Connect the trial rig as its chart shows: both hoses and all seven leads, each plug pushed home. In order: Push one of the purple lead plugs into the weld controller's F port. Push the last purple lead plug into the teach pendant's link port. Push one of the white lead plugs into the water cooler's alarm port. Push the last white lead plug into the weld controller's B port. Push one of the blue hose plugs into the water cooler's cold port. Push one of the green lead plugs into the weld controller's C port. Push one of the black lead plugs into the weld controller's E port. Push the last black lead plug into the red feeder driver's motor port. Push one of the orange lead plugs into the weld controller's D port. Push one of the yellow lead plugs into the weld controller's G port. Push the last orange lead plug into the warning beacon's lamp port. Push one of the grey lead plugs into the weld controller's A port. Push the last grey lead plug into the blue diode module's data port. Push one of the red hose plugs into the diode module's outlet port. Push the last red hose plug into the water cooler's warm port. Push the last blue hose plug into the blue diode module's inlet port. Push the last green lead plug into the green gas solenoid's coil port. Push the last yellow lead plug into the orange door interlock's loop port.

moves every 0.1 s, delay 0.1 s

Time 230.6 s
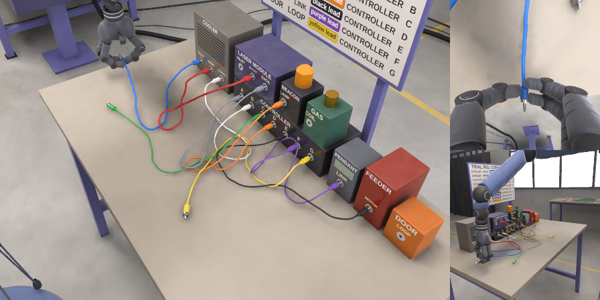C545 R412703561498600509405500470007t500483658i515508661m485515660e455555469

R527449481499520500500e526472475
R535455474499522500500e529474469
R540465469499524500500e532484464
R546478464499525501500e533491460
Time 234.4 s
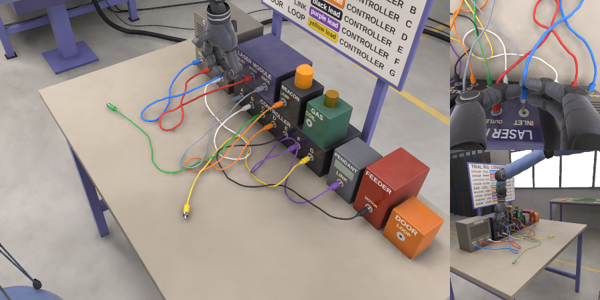C545 R495685514507600505444500583005t500483659i515508661m485514660e494550412

R502498503
R503498504t500510494i500490494m500492496
R503498504500501500500
R502498503t500511493i500489494m500491495
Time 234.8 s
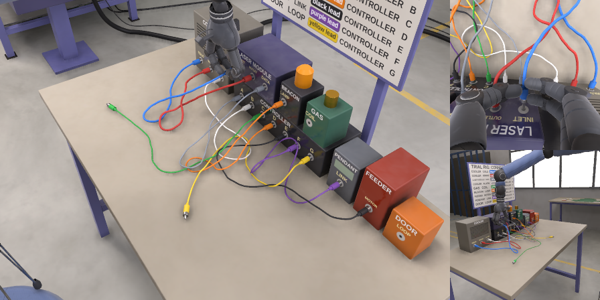C545 R497685516507600505444500583005t500484659i515508661m485514660e494550414

R502498503
R503498503
R504498503t500513493i500488494m500490495
R504498503
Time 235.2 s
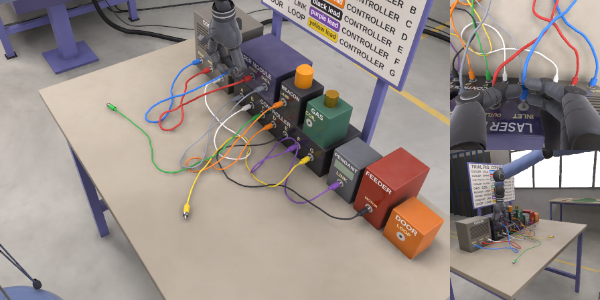C545 R498685517507600505444500583005t500484659i515508661m485514660e493550415

R504498504t500514492i500487493m500489495
R505498504500500499500
R506498505
R507498505
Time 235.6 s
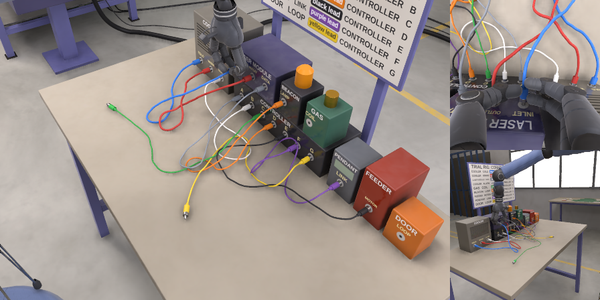C545 R499685518507600504444500583005t500484659i515508661m485514661e493551416

R507499505
R507499505
R507499504e497500507
R506499504
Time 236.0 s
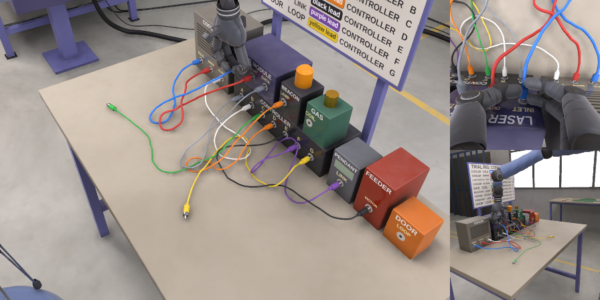C545 R501685519507600504444500583005t500484659i515508661m485514661e492550417

R506499504
R499499500500500500500
hold
hold
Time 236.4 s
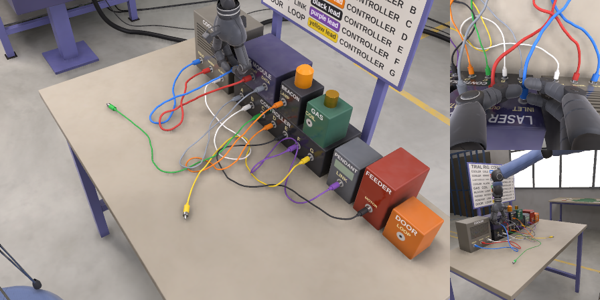C545 R501685519507600504444500583005t500483659i515508661m485514661e492550418

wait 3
R500498500m500489494
Rt500512493i500491494m500491495
R500496500t500503496i500502497m500499497
R500495500t500495499i500509499m500507499
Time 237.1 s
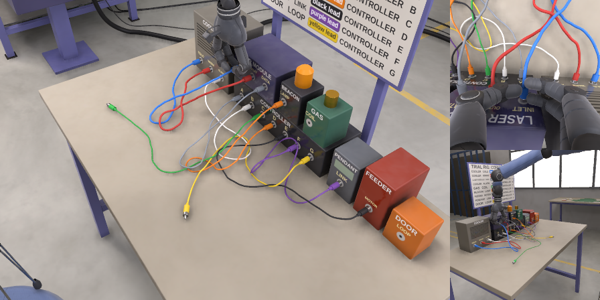C545 R501684519507600504444500583005t500484659i515509661m485514661e493550417

R499492499t500492501i500509499m500509500
R496489498t500492501i500513500m500508501
R489486495500497499500t500496500i500508500
R481484493500494499500m500501500
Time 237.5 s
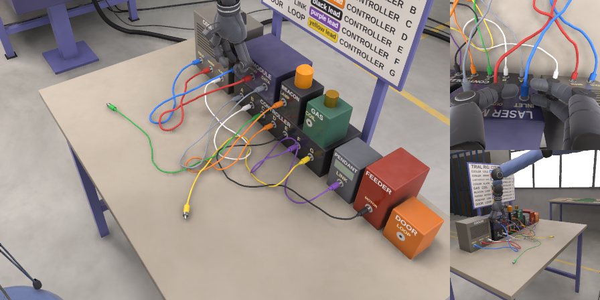C545 R499681518507600505442501582024t500476659i515521660m485523660e493547415

R469488494500489500500
R456494497500484500500e499494502
R447498499500479500500e497493507
R441499501500474501500e496493509
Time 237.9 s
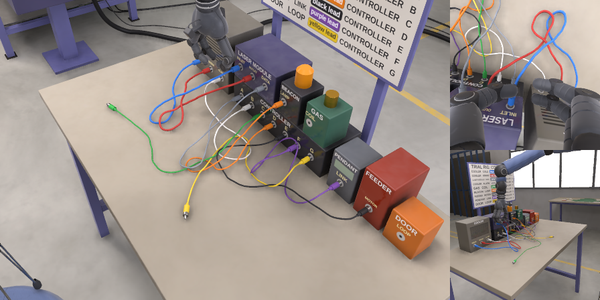C545 R482677516507600507425501566025t500476659i515523660m485523660e493543415

R437500501499470501500e495496512
R438498500499468500500e493496516
R438498501500467500500e493495516
R438499501500466501500e491496519
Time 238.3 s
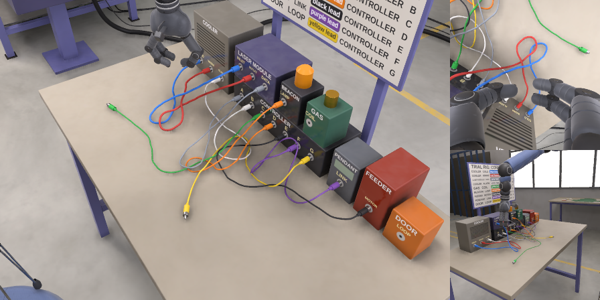C545 R458678517503600508404501529025t500476659i515523660m485523660e491540419

R439502500500466501500e489497522
R440506500500466500500
R443515501500467500500
R447526501499468501500
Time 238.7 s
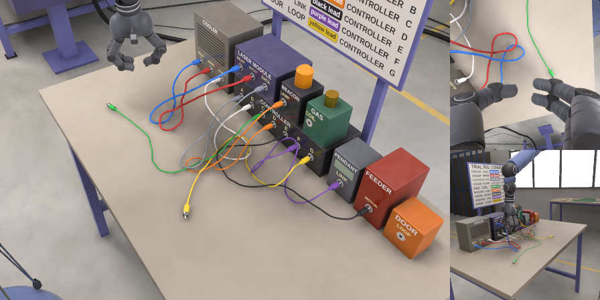C545 R428681517498600509404501470025t500476659i515523660m485523660e484539433

R458537500499471501500e484521529
R468543500500474501500
R476542500501479500500
R482537499501485500500
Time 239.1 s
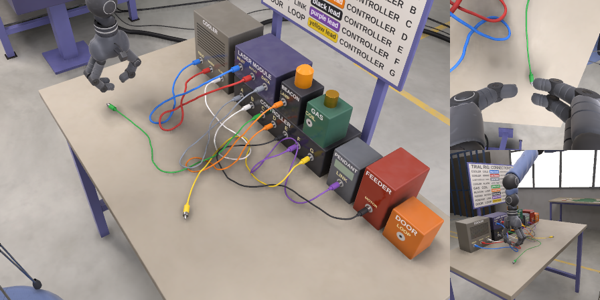C545 R413700517494600507424500435025t500476659i515523660m485523660e477550445

R489529500500490500500
R494524500500493500500e497524503
R497515500e503525494
R498508499e505521491
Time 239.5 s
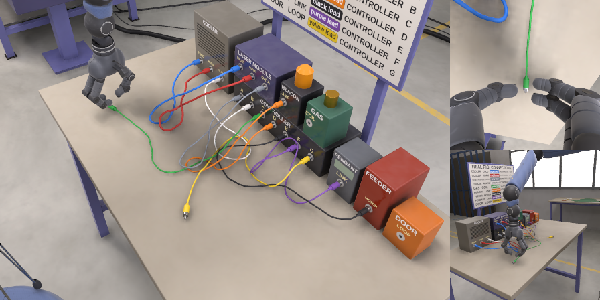C545 R410711517493600506432500427025t500476659i515523660m485523660e475560447

R499502500e503509495
hold
hold
hold
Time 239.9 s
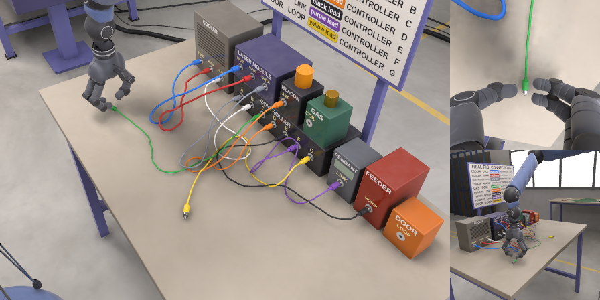C545 R409712517493600506432500427025t500476659i515523660m485523660e476562446

hold
hold
R500500499
hold
hold
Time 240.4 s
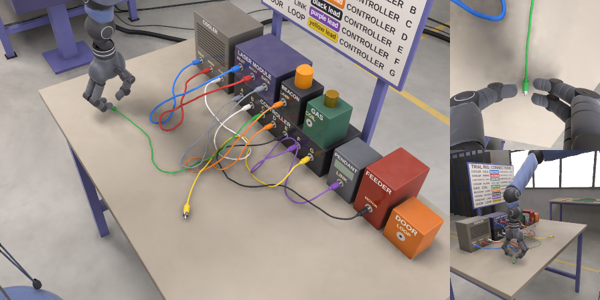C545 R410712516493600506432500427025t500476659i515523660m485523660e476562446

hold
R499500500
R499502500500499500500
R498503500
R498504500
R498504500500499500500
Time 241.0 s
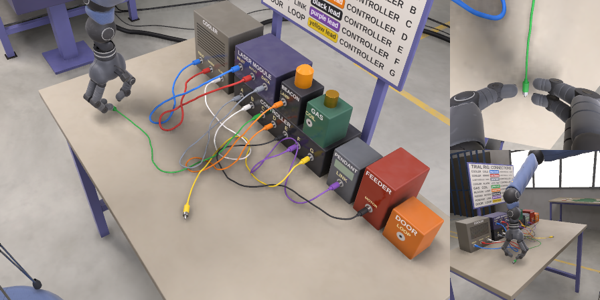C545 R410713517493600506432500426025t500476659i515523660m485523660e475564446

R498504500
R498504500
R498504500
R498504500
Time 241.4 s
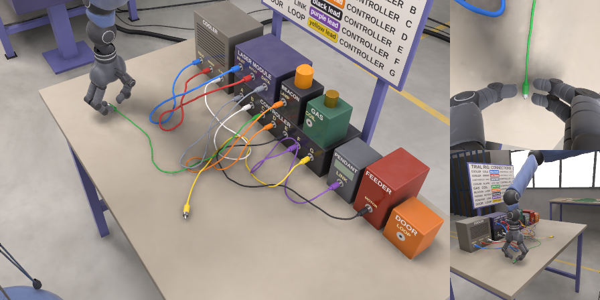C545 R410716517493600506433499426025t500476659i515523660m485523660e475565447

R499504500
R499504500
R499503500
R498502500501499499500
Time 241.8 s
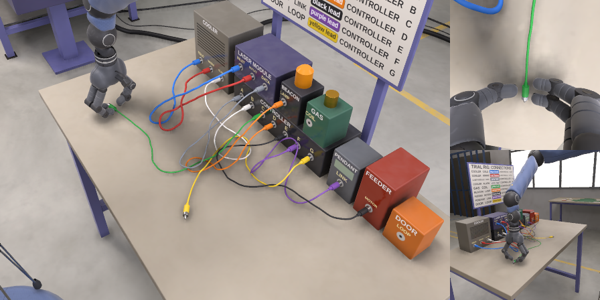C545 R409718517493600506433499426025t500476659i515523660m485523660e475567447

hold
R499499500500500500500
R499499500
hold
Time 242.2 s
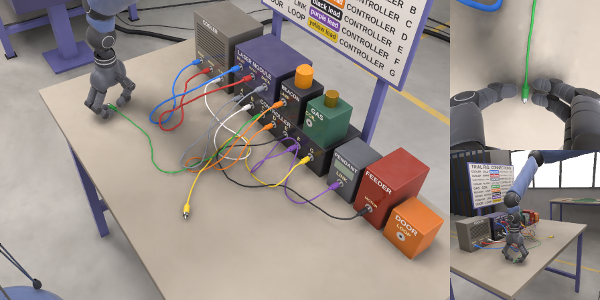C545 R409719517493600506434500425025t500476659i515523660m485523660e474567447

hold
Rt500506500i500496500m500496500
Ri500495500m500495500
Rt500505500i500495500m500495500
Rt500503500i500495500m500495500
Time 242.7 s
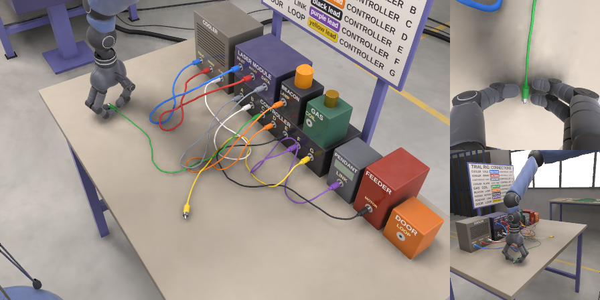C545 R409719517493600506434500425016t500481659i515519660m485519660e474567447

Rt500503500i500495500m500495500
Rt500503500i500495500m500495500
Rt500503500i500495500m500495500
Rt500504500i500495500m500500499
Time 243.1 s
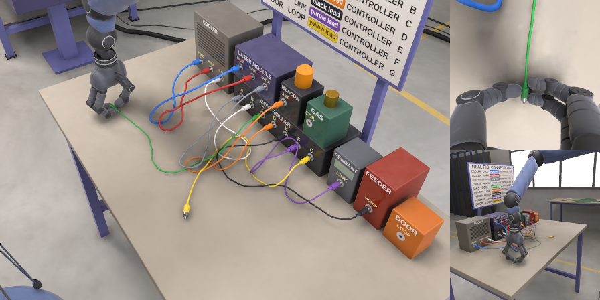C545 R409719517493600506434500425007t500484659i515513660m485514660e474567447

Rt500499500i500495500m500501500
Rt500502498i500498499m500497499
Rt500503498m500495499
Ri500499499
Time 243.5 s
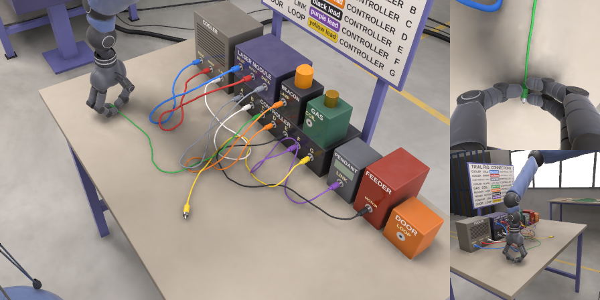C545 R409719517493600506434500425005t500484659i515510660m485513660e474567447

Rt500504498i500498499
R499498500m500495498
R499494500t500505497i500497498
R499488499
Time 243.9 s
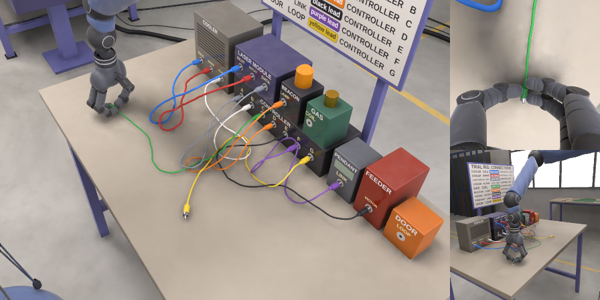C545 R409718517493600506434500425005t500484659i515510660m485513661e475567447

R500479499500502500500t500506497i500496498m500494497e504486497
R502472498500504500500m500493497e505481496
R507465495500507500500t500507496i500495497
R513458493500510500500t500508496m500493496
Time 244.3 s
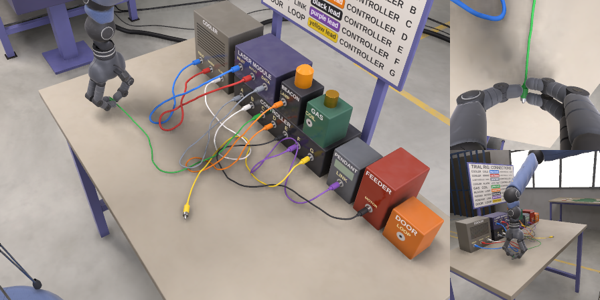C545 R411709516494600507430500428004t500485659i515510660m485513661e478558443

R520453489499513500500
R525452486499515500500
R532455482499517500500t500509494i500494496m500491495e520471464
R539462478499519500500e521474458
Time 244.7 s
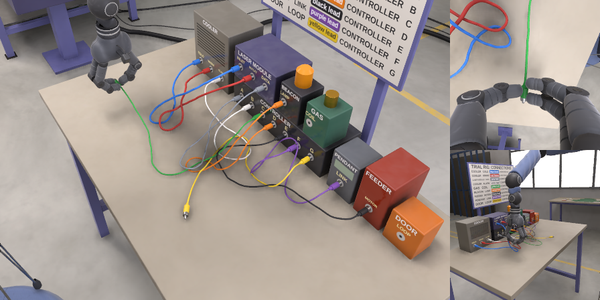C545 R421688511495600508417501445004t500485659i515510660m485513661e487545429

R544475475499520500500e521485454
R547486472499521500500t500510494i500493496m500490495e520494452
R550493471499521500500e518498452
R551498470499522500500t500511493i500492495m500489494e517501450
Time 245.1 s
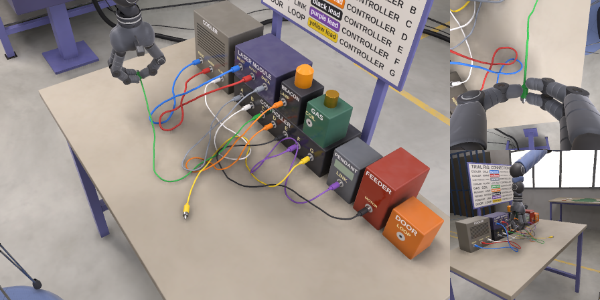C545 R442678499498600509404500474004t500485659i515510660m485513661e496541408

R549500470500523500500e514503452
R550499469500523499500t500512492i500491495e512503452
R550498470499523499500e510503454
R550499470499523500500t500513492i500490495m500487494e508503456
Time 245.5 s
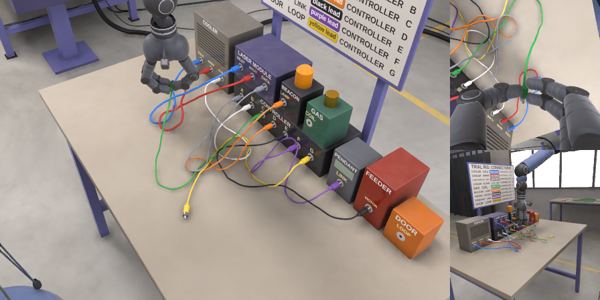C545 R462679487500600509400500504004t500485659i515510660m485513661e500541392

R550499470500522500500e505503460
R550499470500522499500e504503460
R550498469499521499500e503505462
R550497470499520499500e501503468
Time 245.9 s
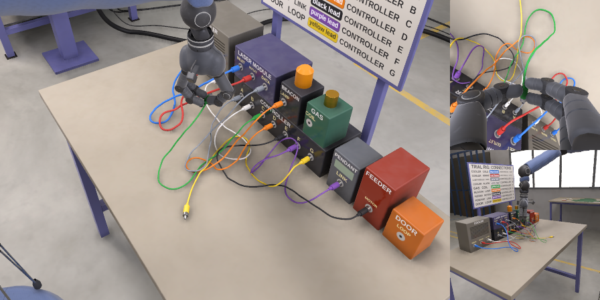C545 R489679472503600508409499542004t500485659i515509660m485513661e503542368

R549499470500520500500e500503470
R550498471500519499500
R549498472500517499500
R546501474500515500500e499505481
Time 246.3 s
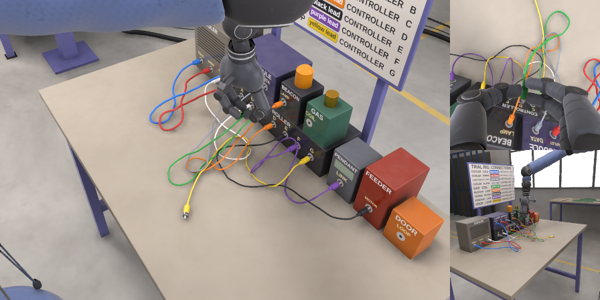C545 R512679459505600507426500567004t500485659i515509660m485513661e503544355

R544502480500513499500
R538504488499510499500
R528507497499507499500
R520508504500504499500
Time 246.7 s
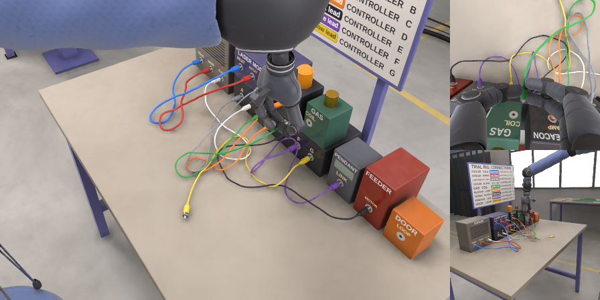C545 R531681451506600505439500580004t500485659i515509660m485513661e503546353

R511507505500502499500t500514492i500490494m500487493
R504503503
R501500501
hold
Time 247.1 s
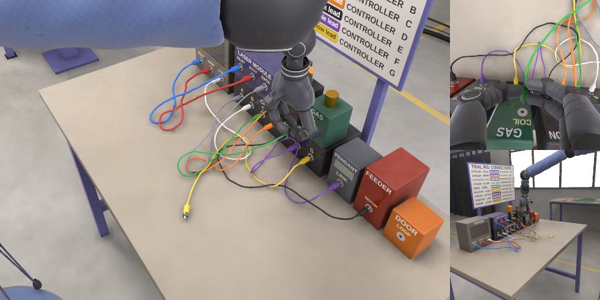C545 R536684453506600505442500581003t500485659i515509661m485513661e503547356

hold
hold
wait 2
R498497500
hold
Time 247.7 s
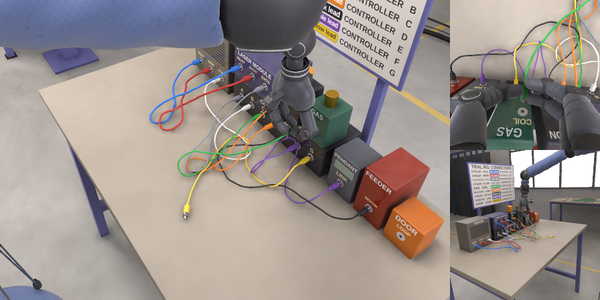C545 R536684453507600505442500581003t500485660i515509661m485513661e503547356

R498498500
hold
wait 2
R499498501
R501498502
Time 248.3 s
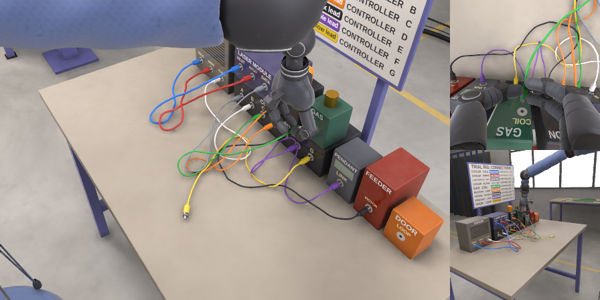C545 R536684453507600505442500581003t500485660i515509661m485513661e503547356

R503498503
R503498503500501500500
R503498503
R504498503
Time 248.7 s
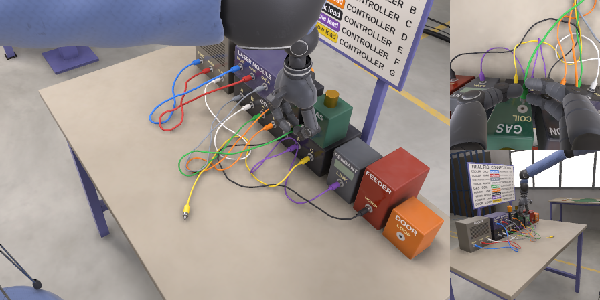C545 R538684455507600505443500582003t500485660i515509661m485513661e503548358

R503498503
R502498503
R502498502
R502498502
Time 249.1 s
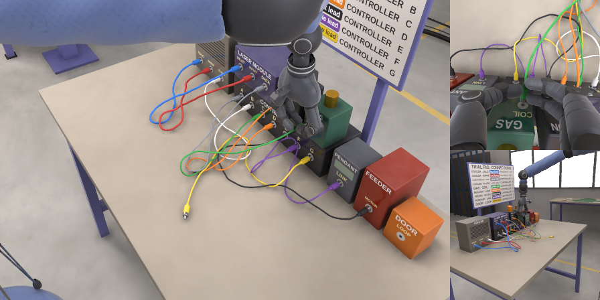C545 R540684456507600505442500582003t500485660i515509661m485513661e503548359

R502498502
R502498502
R503498503
R503498503
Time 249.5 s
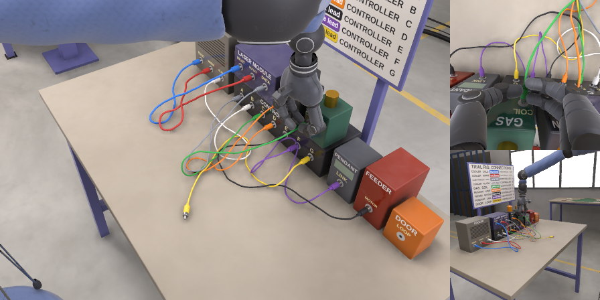C545 R541684457506600505442500582003t500485660i515509661m485513661e503548361

R504498503
R505498504
R505498505
R505498505
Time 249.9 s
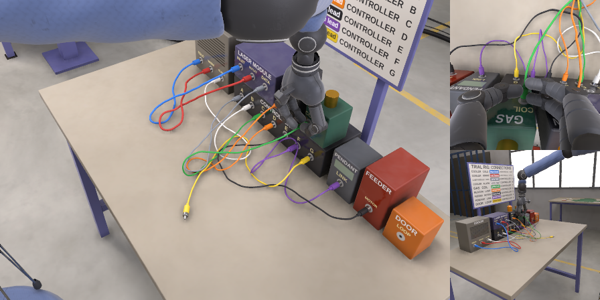C545 R542684458506600504442500582003t500485659i515509661m485513661e503548362

R505498504
hold
hold
R502497502t500513492i500491494m500488493
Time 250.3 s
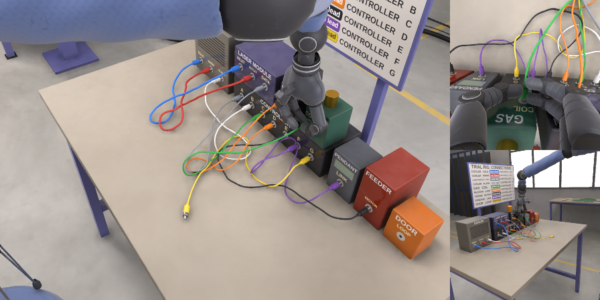C545 R542684458506600504442500582003t500485659i515509661m485513661e503549362

R499497500t500505496i500499497m500496496
R499495500500500500500t500495500i500509499m500505498
R498494500t500491500i500509499m500509499
R497491500t500490500i500512500m500510500
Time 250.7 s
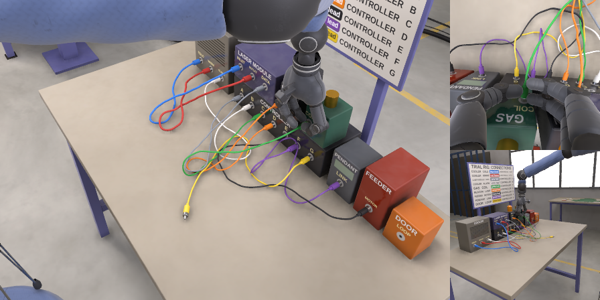C545 R543684458506600505442500582012t500481659i515515659m485517660e503548361

R494489498500499500500t500494500m500506501
R489486494500494500500t500498499i500504500m500502500e500493492
R484485489500488500500e499490487
R478488486500480500500
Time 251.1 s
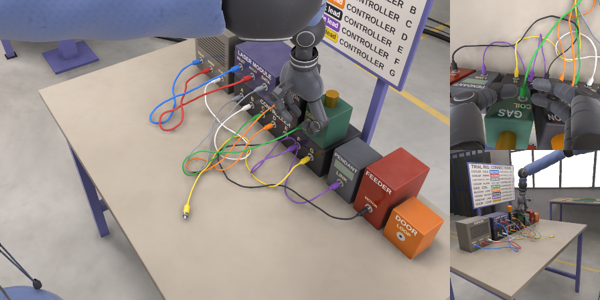C545 R539678455506600506435500576024t500476658i515522660m485523660e503544356

R472495484499473500500
R469496485500467500500
R467498484500463501500e498496482
R468498485500462501500e498502480
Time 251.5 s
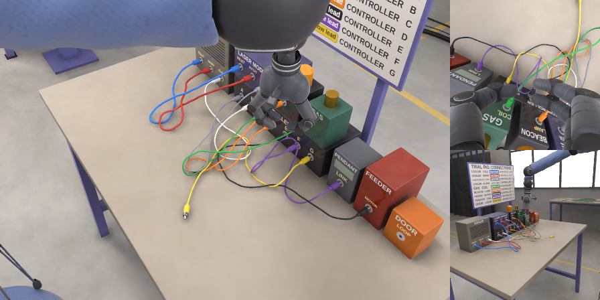C545 R526677448503600508407500536024t500476658i515522660m485523660e502542346

R469499486500461500500e497508481
R471500485499461500500
R473497487499462500500
R473497488500461500500
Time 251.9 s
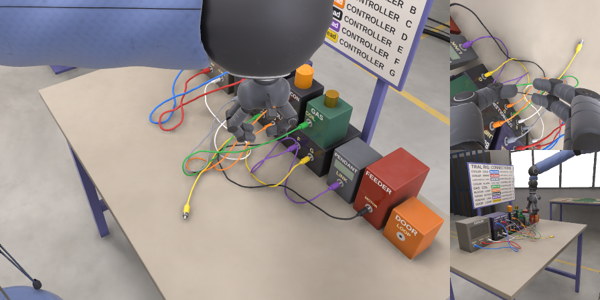C545 R513677442499600508403501476024t500476658i515522660m485523660e501542338

R473499487500461501500e499508488
R474498488500461501500
R474500488499461500500
R474500488499461500500
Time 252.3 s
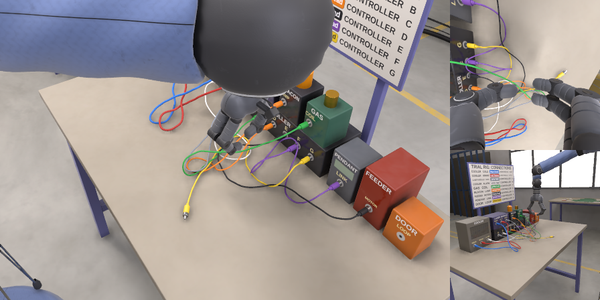C545 R502677436494600505434500425024t500476658i515522660m485523660e500544334

R474499489500461501500e499497498
R474501488500462501500e499505496
R475503488500462500500e499512496
R475507488499461500500e501507502
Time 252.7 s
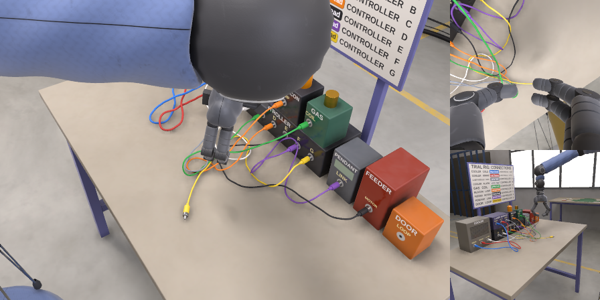C545 R491678430492600501489500401024t500476658i515522660m485523660e500545332

R475510489499461500500e502502507
R477513491500461500500e502500509
R479518491500462500500
R482522492500461500500
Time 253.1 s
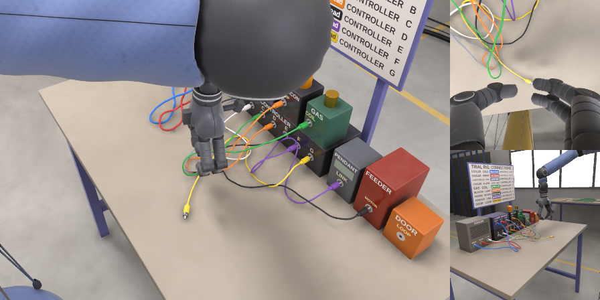C545 R481685426493600496548500412024t500476658i515522660m485523660e501546336

R483525493499461500500
R484528493499462500500e503509518
R486529494500464500500
R488527495500468500500e502521505
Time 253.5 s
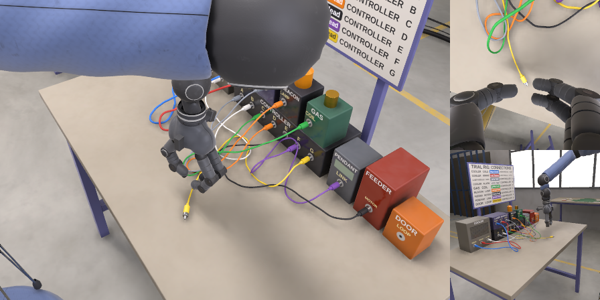C545 R475698422496600492589500454024t500476658i515522660m485523660e502550344

R491524496500473500500e500528500
R493525496500480500500e499530496
R495522498501487499500
R498513499501494499500
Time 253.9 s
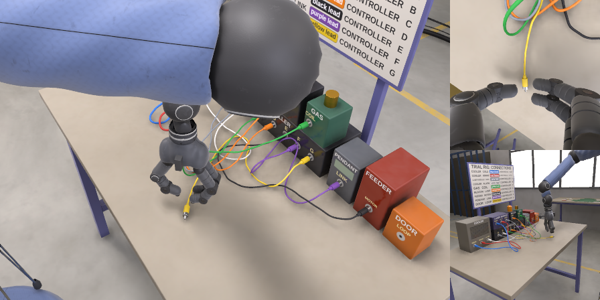C545 R472709421499600491599500484024t500476658i515522660m485523660e502561345

R498507500
hold
hold
hold
